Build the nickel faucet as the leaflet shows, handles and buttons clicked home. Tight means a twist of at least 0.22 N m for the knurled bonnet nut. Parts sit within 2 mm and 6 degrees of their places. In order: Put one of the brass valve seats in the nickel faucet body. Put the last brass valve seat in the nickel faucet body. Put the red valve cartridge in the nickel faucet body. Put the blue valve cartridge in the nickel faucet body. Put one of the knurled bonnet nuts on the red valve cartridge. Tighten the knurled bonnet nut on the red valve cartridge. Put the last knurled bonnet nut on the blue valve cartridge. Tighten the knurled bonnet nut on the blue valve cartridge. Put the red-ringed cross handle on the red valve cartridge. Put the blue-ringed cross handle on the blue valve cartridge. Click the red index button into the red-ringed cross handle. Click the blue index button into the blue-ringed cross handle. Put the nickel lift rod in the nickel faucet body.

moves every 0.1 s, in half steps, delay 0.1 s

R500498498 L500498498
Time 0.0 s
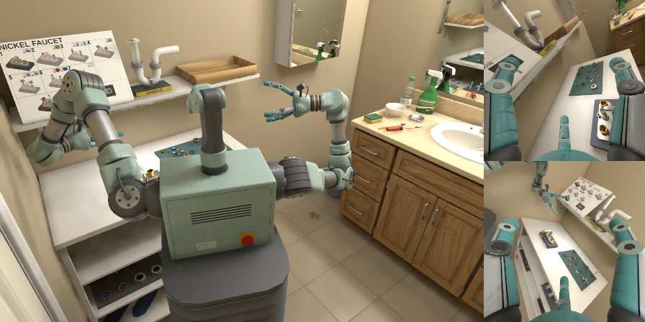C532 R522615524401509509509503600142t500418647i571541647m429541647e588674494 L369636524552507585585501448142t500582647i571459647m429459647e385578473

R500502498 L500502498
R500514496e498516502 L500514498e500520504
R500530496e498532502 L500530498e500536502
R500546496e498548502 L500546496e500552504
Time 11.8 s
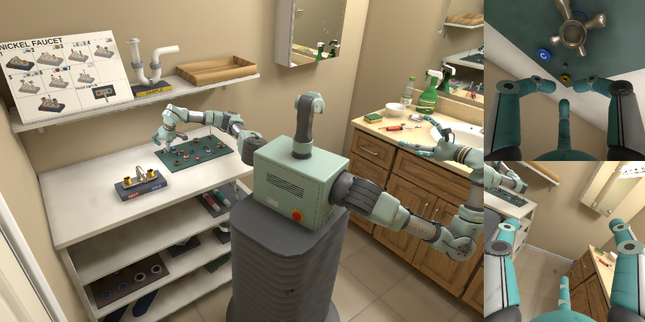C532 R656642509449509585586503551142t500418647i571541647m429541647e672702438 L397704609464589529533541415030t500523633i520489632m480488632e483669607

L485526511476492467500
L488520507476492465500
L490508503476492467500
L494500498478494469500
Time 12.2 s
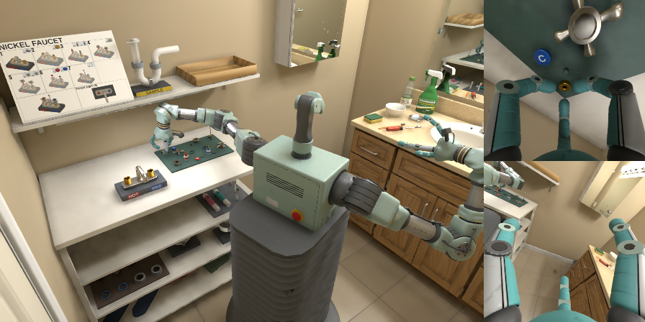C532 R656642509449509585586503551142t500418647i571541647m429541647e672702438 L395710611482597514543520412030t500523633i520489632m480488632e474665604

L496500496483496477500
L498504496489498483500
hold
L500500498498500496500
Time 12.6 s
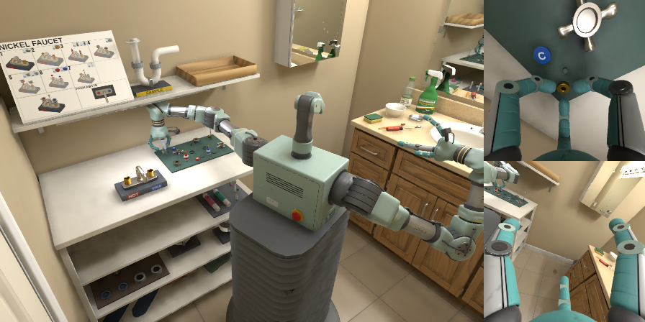C532 R656642509449509585586503551142t500418647i571541647m429541647e672702438 L394711610498600501548502412030t500523633i520489632m480488632e464660599

L502498498
hold
hold
hold
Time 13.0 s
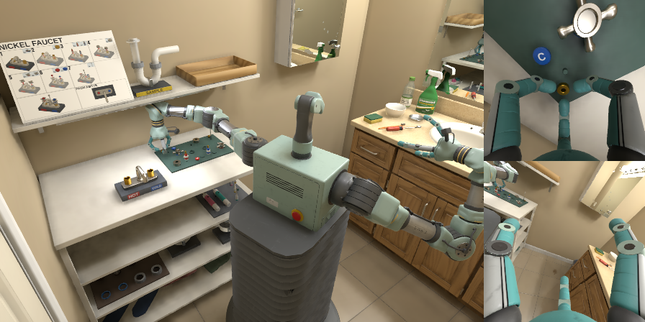C532 R656642509449509585586503551142t500418647i571541647m429541647e672702438 L394712610500600500548500412030t500523633i520489632m480488632e463660599

hold
L500498500500498498500t500494500i496502500m504503500
L500500500
Lt500495500i496502500m504502500
Lt500496500i496502500m504502500
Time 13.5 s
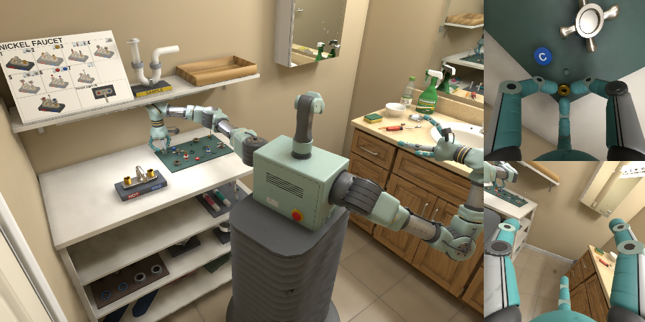C532 R656642509449509585586503551142t500418647i571541647m429541647e672702438 L394712611500600500549500413023t500519633i517490632m483490632e462660598

Lt500497500i496502500m504502500
Lt500496500i496502500m504502500
Lt500496500i496503500m504503500
L500496498t500500499i499501499m501501499
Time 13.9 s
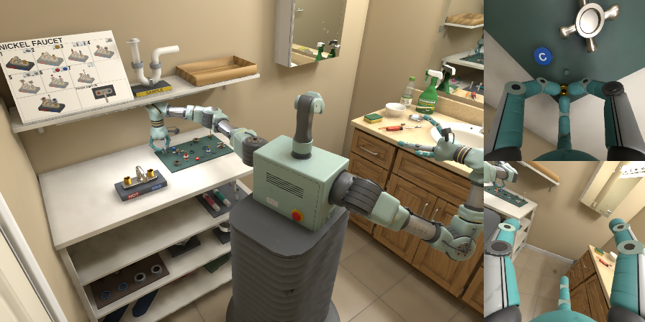C532 R656642509449509585586503551142t500418647i571541647m429541647e672702438 L394712611500600500549500413014t500514633i513492633m487492633e462660598

L500492494504500504500t500498498i496503497m504502497
L495488488507498510500t500498497i495503496m505503496
L493488480513496519500t500496497
L488492469518494529500i494503495m506503495
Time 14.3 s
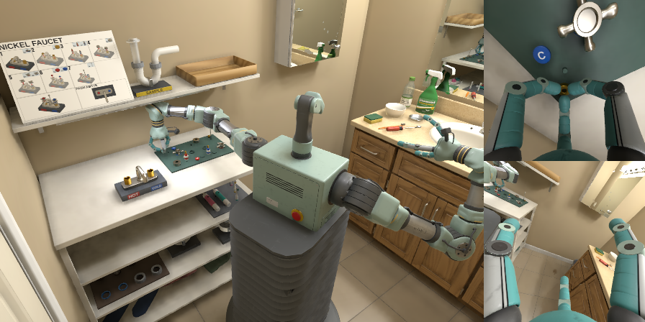C532 R656642509449509585586503551142t500418647i571541647m429541647e672702438 L394711610497600503549504413014t500515633i513493633m487493633e464660599

L485488453520494535500i493503495m507503495
L482478435520492535500t500495497i493504495m507504495
L479460415516490531500
L476444401514490525500
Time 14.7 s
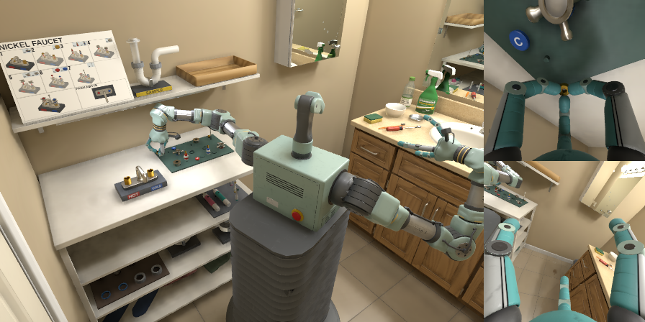C532 R656642509449509585586503551142t500418647i571541647m429541647e672702438 L391709603478597513550523416014t500515633i513493632m487493633e471665603

L475432393507490520500e473490488
L477426393505490514500e463484482
L477426393501492508500e450478475
L477430393498492502500
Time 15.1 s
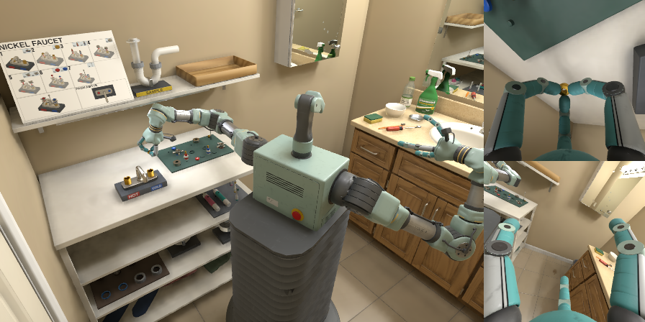C532 R656642509449509585586503551142t500418647i571541647m429541647e671702438 L386696583463591517551536422014t500515633i513493632m487493633e468664601

L473434391496492498500
L471438390496490496500
L469442388493490490500
L469448386493488486500
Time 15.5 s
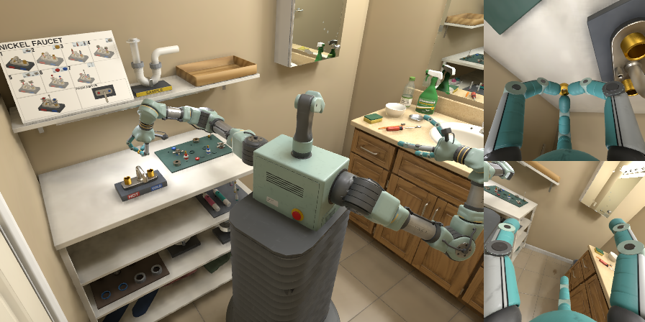C532 R656642509449509585586503551142t500418647i571541647m429541647e671702438 L381684563463592513556533424014t500515633i513493632m487493633e456659594

L467458384491488479500
L465474384490488473500
L467500396490490467500
L473522414492490464500
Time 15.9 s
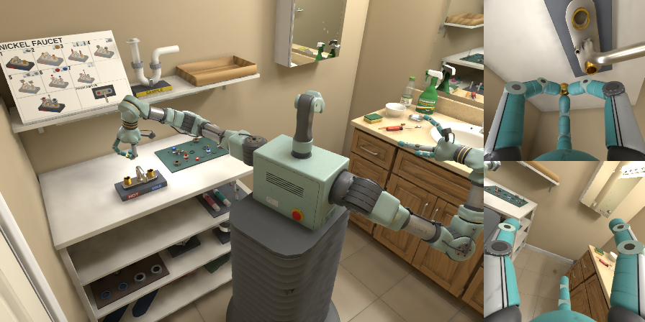C532 R656642509449509585586503551142t500418647i571541647m429541647e671702438 L375678542476597505565520427013t500515633i513493632m487493633e439656578

L482536441494492466500
L488540461496494472500
L493536476497496482500
L495530484499498490500
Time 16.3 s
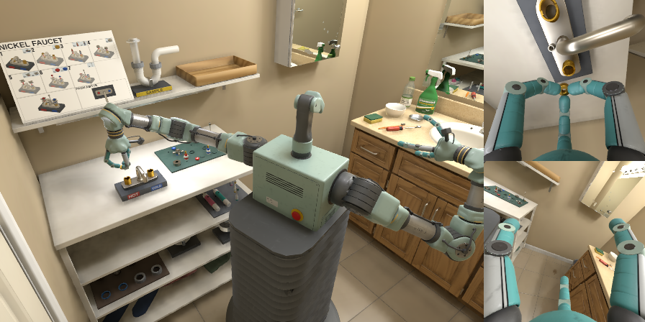C532 R656642509449509585586503551142t500418647i571541647m429541647e671702438 L373684532495600501571504430013t500515633i513493632m487493633e429656563

L497522490500498496500
L498516494500500498500
L500510496
L500506498
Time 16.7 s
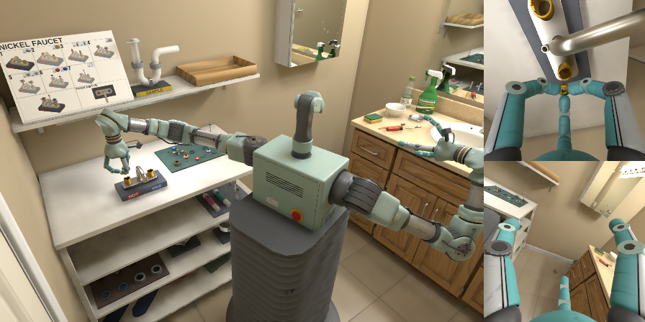C532 R656642509449509585586503551142t500418647i571541647m429541647e671702438 L372689530500600500572500430013t500515633i513493632m487493633e428658561

L500502498
L500502498
hold
Lm508503495
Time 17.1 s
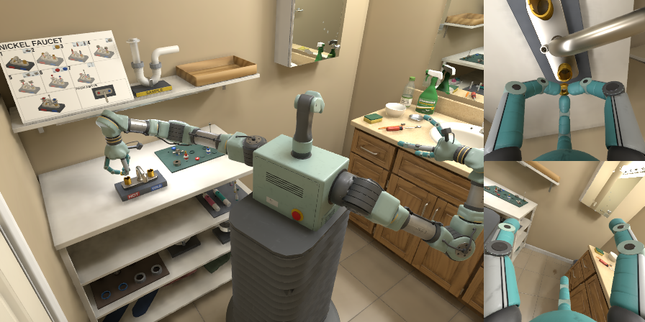C532 R656642509449509585586503551142t500418647i571541647m429541647e671702438 L372690530500600500572500430013t500515633i513493632m487493633e428659561

hold
hold
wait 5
L510506499498500496500
L518516501494500494500
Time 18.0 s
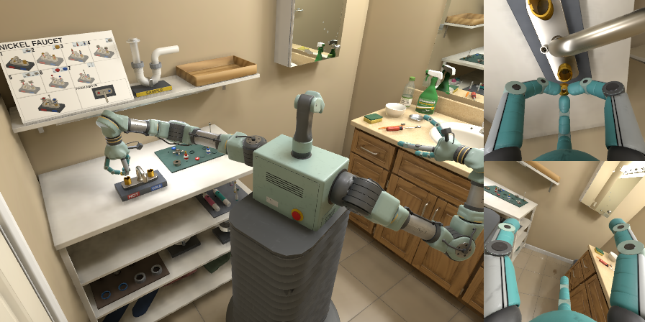C532 R656642509449509585586503551142t500418647i571541647m429541647e671702438 L372690530500600500572500430013t500515633i513493632m487493632e428659561

L518522503494500494500
L512522499
L504520498498500498500
L502520496
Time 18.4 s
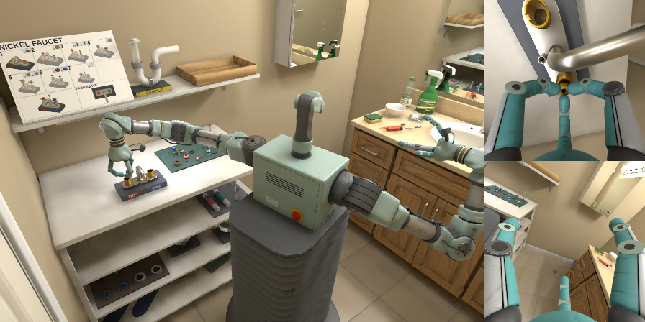C532 R656642509449509585586503551142t500418647i571541647m429541647e671702438 L375694530503600497572496430013t500515633i513493632m487493632e430660564

hold
L500504498
hold
hold
Lt500498499i496502498m504502498
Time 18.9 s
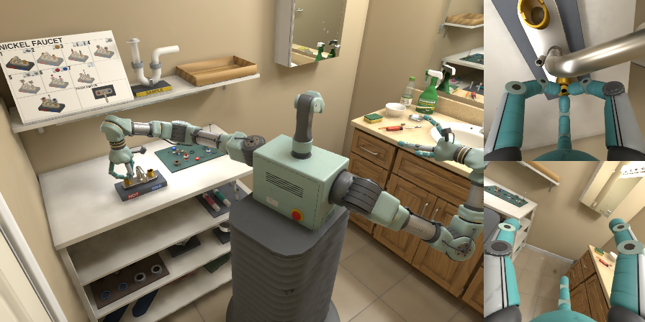C532 R656642509449509585586503551142t500418647i571541647m429541647e671702438 L375697530503600496572495430013t500515633i513493632m487493632e430661565

Lt500499500i499500500m501500500
Lt500502500i501499500m499499500
Lt500503500i503498500m497498500
Lt500505500i504498500m496498500
Lt500505500i504498500m495498500
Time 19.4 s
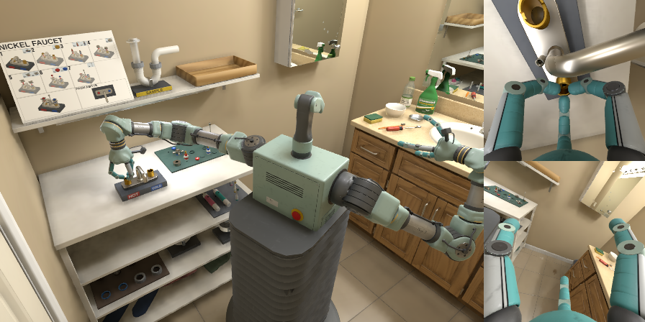C532 R656642509449509585586503551142t500418647i571541647m429541647e671702438 L375697530503600496572495430016t500516633i514492633m486492633e430661565

Lm497498500
Li502499500
hold
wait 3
L500478500500498502500t500502500i502499500m498499500
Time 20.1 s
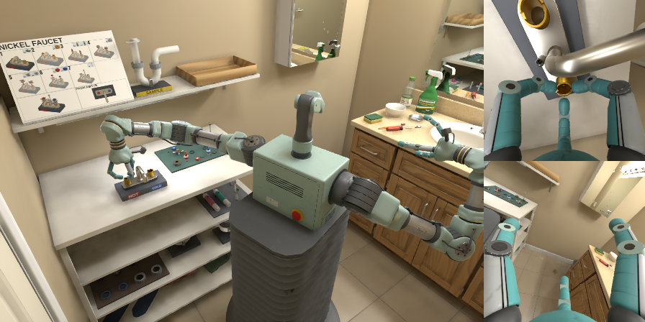C532 R656642509449509585586503551142t500418647i571541647m429541647e671702438 L375697530503600496572495430026t500521633i518490633m482489633e430661565

L502456504502496506500
L507424516505492516500
L514404531508488526500
L529404554512484531500
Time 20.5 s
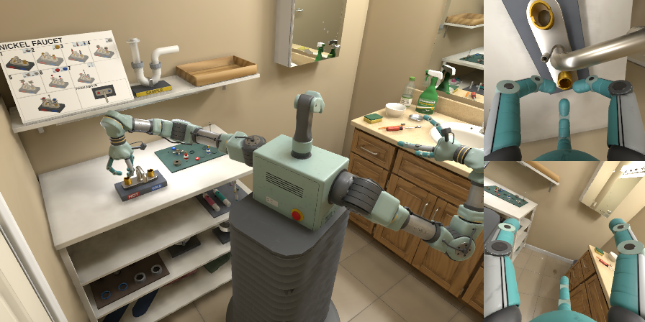C532 R656642509449509585586503551142t500418647i571541647m429541647e671702438 L375690531499600497573499432030t500523633i520489633m480489633e431659566

L545420573514482531500
L562448588517484523500
L570470594517486517500
L576490597519488511500e594488592
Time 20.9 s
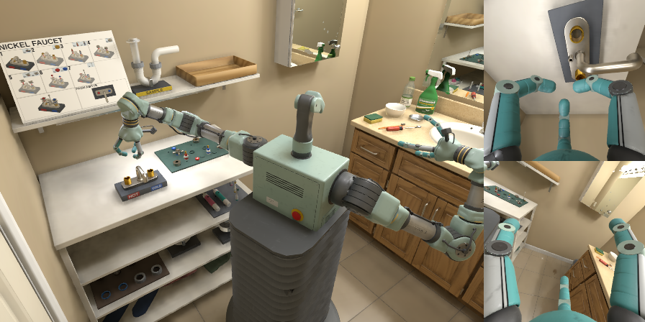C532 R656642509449509585586503551142t500418647i571541647m429541647e671702438 L381676542482598503578517440030t500523633i520489633m480488633e439655578

L578500597519490509500e606480592
L580504597518490507500e614476585
L578506595516490505500e615484575
L576510597516492503500
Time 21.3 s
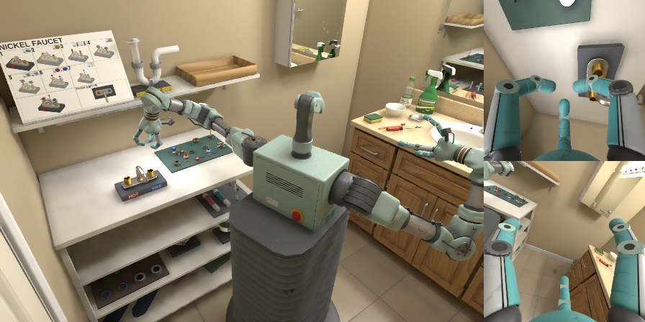C532 R656642509449509585586503551142t500418647i571541647m429541647e671702438 L396674563472595514581531450030t500523633i520489633m480488633e457653595

L574512598518492501500
L573514602520492499500
L571514602520490497500
L567514604522490493500
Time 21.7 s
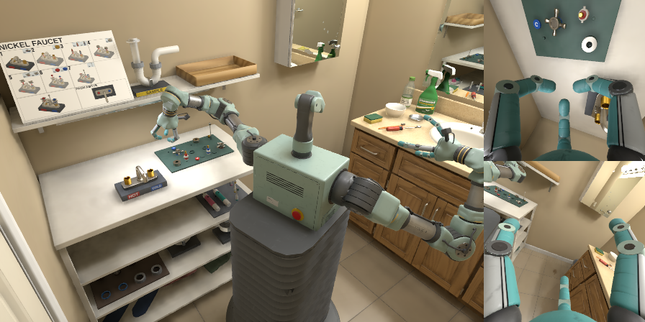C532 R656642509449509585586503551142t500418647i571541647m429541647e671702438 L410677582470592523583538458030t500523633i520489633m480488633e478652606

L563514606521490491500
L557514609523492489500e587498515
L555516609523492487500
L555522607523492485500
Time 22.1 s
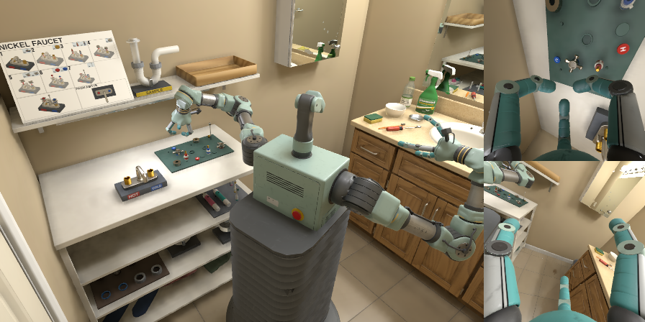C532 R656642509449509585586503551142t500418647i571541647m429541647e671702438 L421679600472590532586539468030t500523633i520489633m480488633e497652610

L559528607523490485500
L562536600521490485500
L568546594517490487500e580530499
L573556582513490489500e586548497
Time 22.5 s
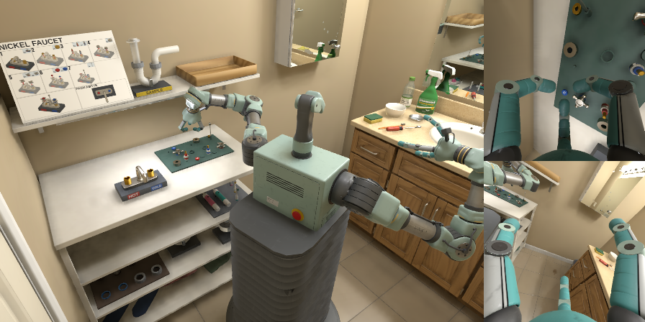C532 R656642509449509585586503551142t500418647i571541647m429541647e671702438 L432684621478587543591534478030t500523633i520489633m480488633e511652611

L577564573511490491500e588560490
L575566569510490495500
L566568566510490497500
L548554557508492501500
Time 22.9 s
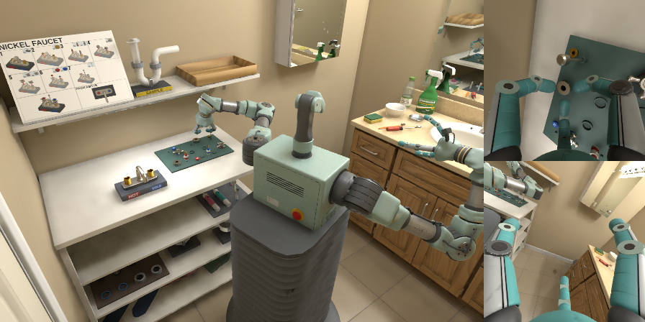C532 R656642509449509585586503551142t500418647i571541647m429541647e671702438 L447696638480585550595529488030t500523633i520489633m480488633e526662610

L529538542506496504500
L512518525504498504500
L503508512
hold
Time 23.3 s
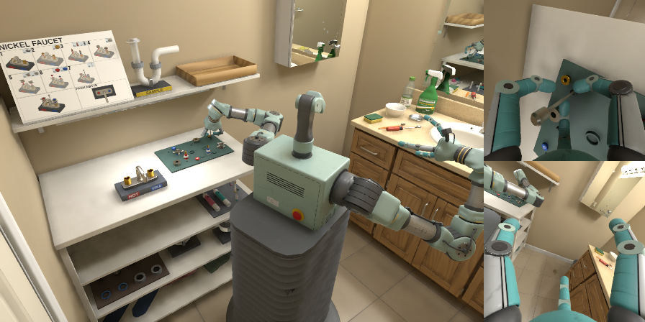C532 R656642509449509585586503551142t500418647i571541647m429541647e671702438 L454705647477582552595531493030t500523633i520489633m480488633e535671608

hold
L500498498
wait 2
L498498500494498498500
L498500502486496497500
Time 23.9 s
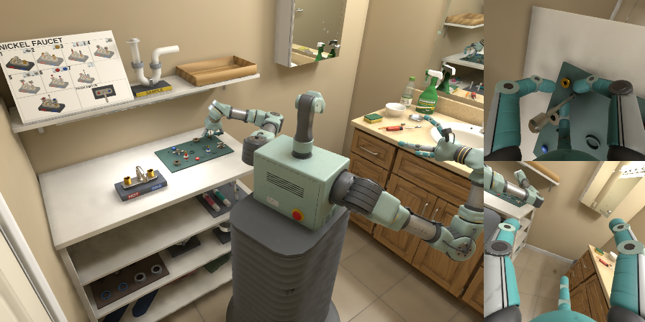C532 R656642509449509585586503551142t500418647i571541647m429541647e671702438 L454705648477582553595531493030t500523633i520489633m480488633e535671607

L496502506476492496500
L497504508468492494500
L495504508461490492500
L495504508459488491500
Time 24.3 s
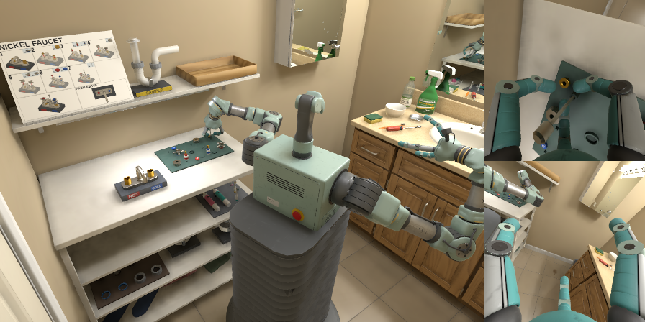C532 R656642509449509585586503551142t500418647i571541647m429541647e671702438 L454706648477589540596528493030t500523633i520489633m480488633e533670608

L493504508459488489500
L493504508461488486500
L494504506461490484500
L494504506463490482500
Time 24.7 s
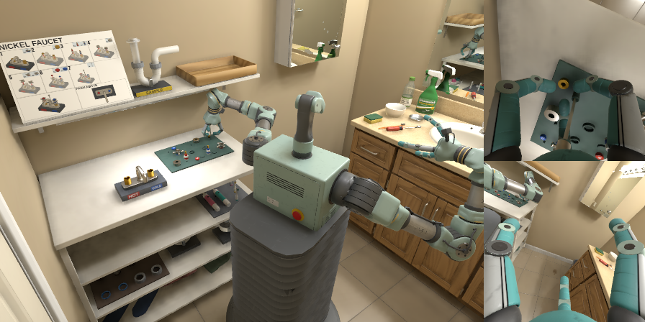C532 R656642509449509585586503551142t500418647i571541647m429541647e671702438 L453708650482597514598519494030t500523633i520489633m480488633e524664610

L494504506463490478500
L494504506464490476500
L494504504468490474500
L494506504472492476500
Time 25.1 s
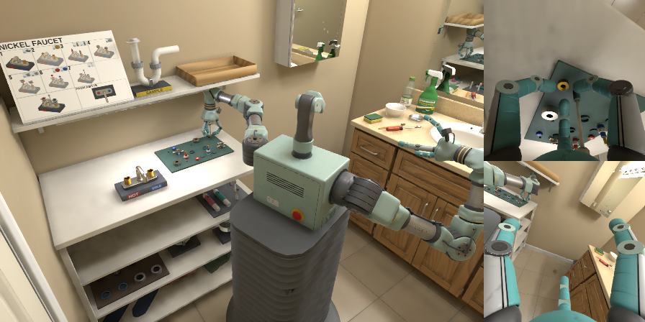C532 R656642509449509585586503551142t500418647i571541647m429541647e671702438 L452709650495599489600505497030t500523633i520489633m480488633e508656612

L496508502479494479500
L498508500487496485500
L500504498494496492500
L502500498498498496500
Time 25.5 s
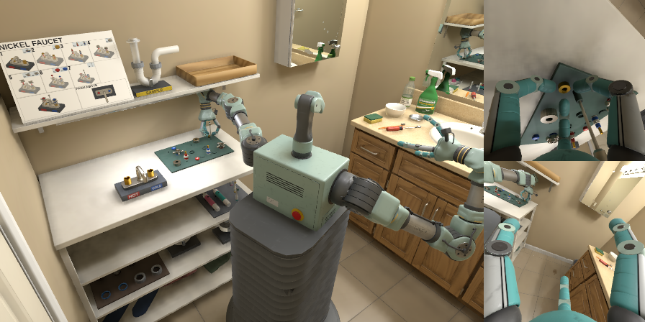C532 R656642509449509585586503551142t500418647i571541647m429541647e671702438 L452711651509596474600491502030t500523633i520489633m480488633e487653609

hold
L502498496
L500498496
hold
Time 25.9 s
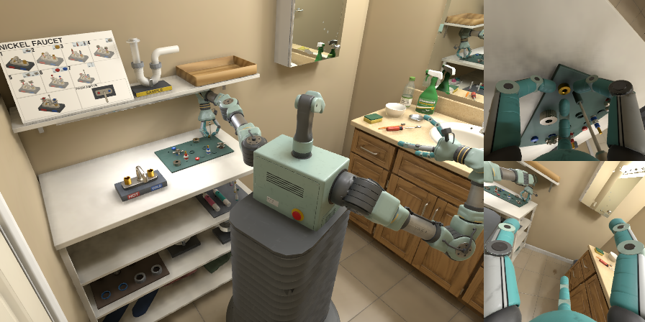C532 R656642509449509585586503551142t500418647i571541647m429541647e671702438 L452712651511596473599490503030t500523633i520489633m480488633e484654608

hold
hold
Lt500495500i496502500m504502500
Lt500494500m505503500
Li495503500
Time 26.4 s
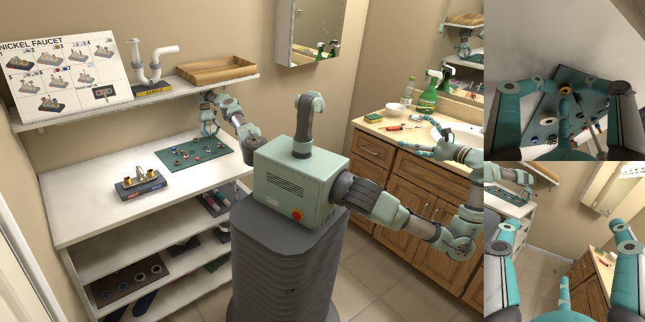C532 R656642509449509585586503551142t500418647i571541647m429541647e671702438 L452712651511596473599490503026t500520633i518489633m482489633e484654608

Lt500496500i495503500m505503500
Lt500497500i495503500m505503500
Lt500497500i495503500m505503500
Lt500496500i495503500m505503500
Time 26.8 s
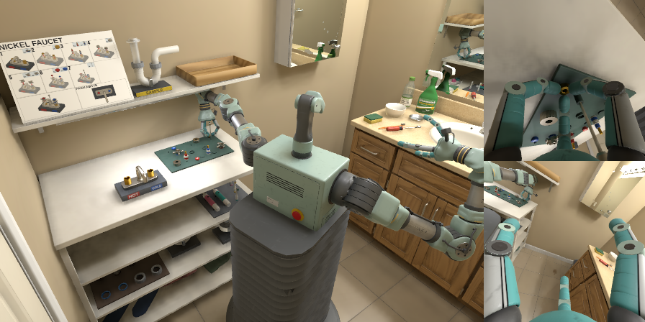C532 R656642509449509585586503551142t500418647i571541647m429541647e671702438 L452712651511596473599490503014t500515633i513493633m487493633e484654608

Lt500499499i498501498m503501498
Lt500497497i495503496m506503495
Lt500495495i493504493m509505492
hold
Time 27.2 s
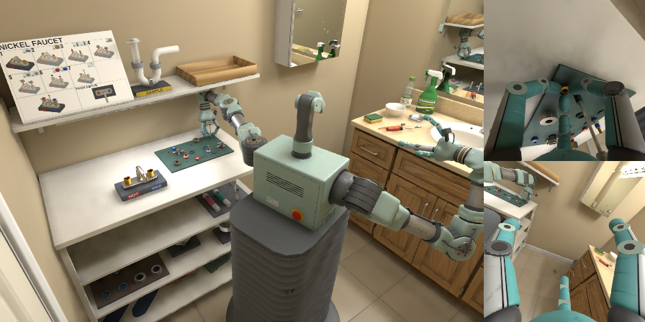C532 R656642509449509585586503551142t500418647i571541647m429541647e671702438 L452712651511596473599490503014t500516633i512493633m487493634e484654608

L498490496502494500500m508505493
L492482497502488502500i492504495
L484480497504478504500
L476486498508468507500
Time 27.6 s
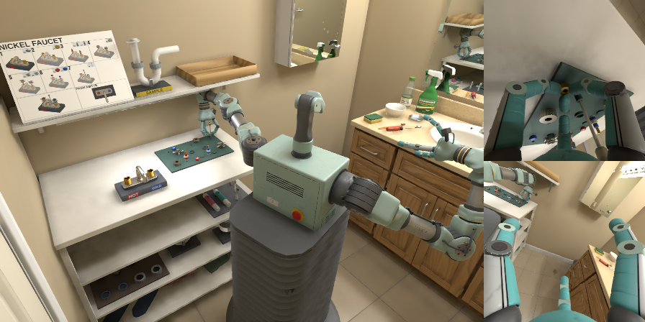C532 R656642509449509585586503551142t500418647i571541647m429541647e671702438 L451711651511596474599490506014t500516633i513493633m487493633e484653608

L476492496514462507500
L478494497518462507500
L482494495522464507500
L484496495526466506500
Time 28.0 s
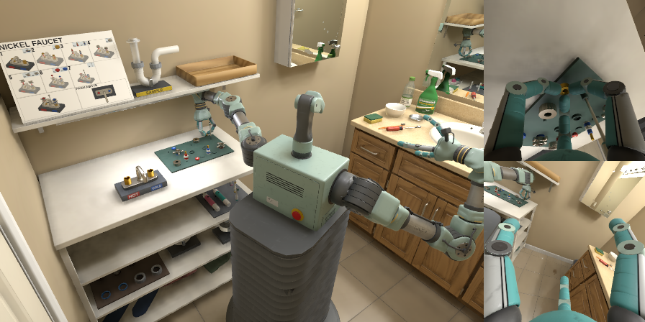C532 R656642509449509585586503551142t500418647i571541647m429541647e671702438 L447709651512598484596493527014t500516633i512493633m487493633e487651608

L486498495528466506500
L488500495530468504500
L488500495530468504500
L488500493530468504500
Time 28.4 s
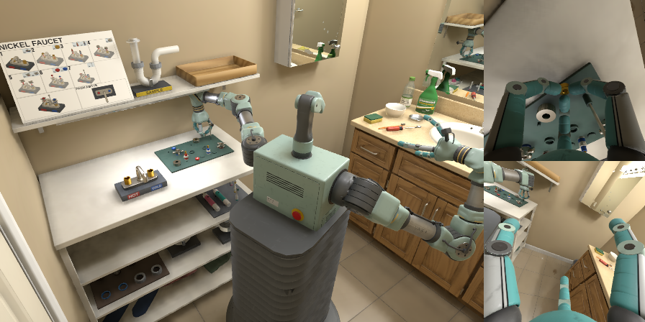C532 R656642509449509585586503551142t500418647i571541647m429541647e671702438 L444710651510599506587488548014t500516633i512493633m487493633e496650610

L490496493528468504500
L491494491528468504500
L491490489528468506500
L491488485527466508500
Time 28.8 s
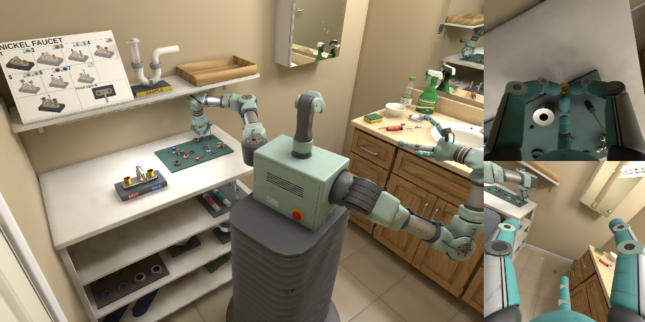C532 R656642509449509585586503551142t500418647i571541647m429541647e671702438 L442710651505597524578481560014t500516633i512493633m487493633e504650611

L493484482527466510500
L493480480525466512500e552516501
L490472471523466515500
L485466457521470519500
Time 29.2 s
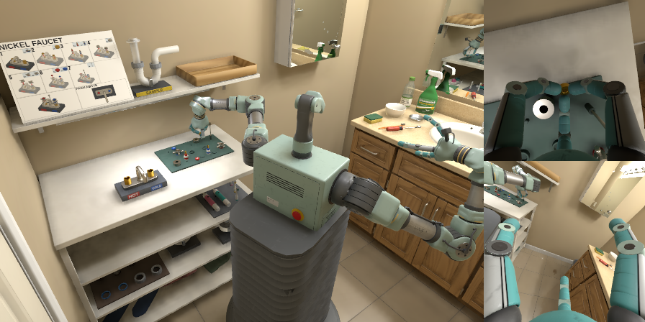C532 R656642509449509585586503551142t500418647i571541647m429541647e671702438 L440707648490590542563474573014t500516633i512493633m487493633e513651611

L478458429513480521500
L468450406502492524500
L461448392489506523500
L459452388481516519500e468494502
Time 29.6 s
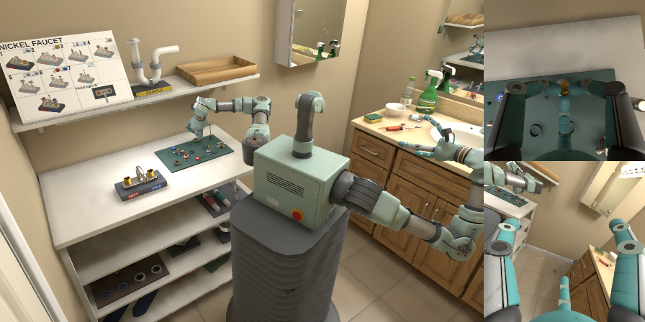C532 R656642509449509585586503551142t500418647i571541647m429541647e671702438 L435699635472585545558477578014t500516633i512493633m487493633e520652611

L457456386475522516500e452492503
L457458384473526512500e442492504
L457462384471524510500e432492500
L457466382472522506500e426494499
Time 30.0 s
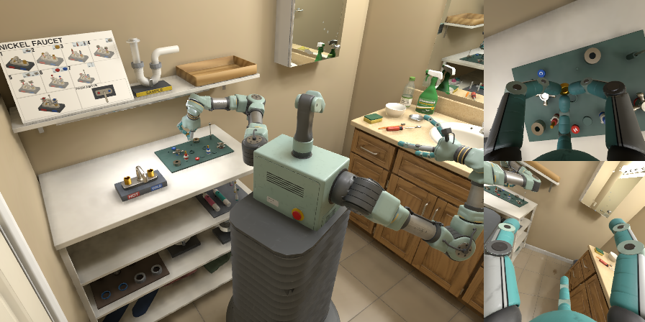C532 R656642509449509585586503551142t500418647i571541647m429541647e671702438 L428691614470588537570495571014t500516633i512493633m487493633e513650611

L455474383474516504500i493504496m509505493
L452478381478510499500
L451486383480504497500
L450492381482500495500
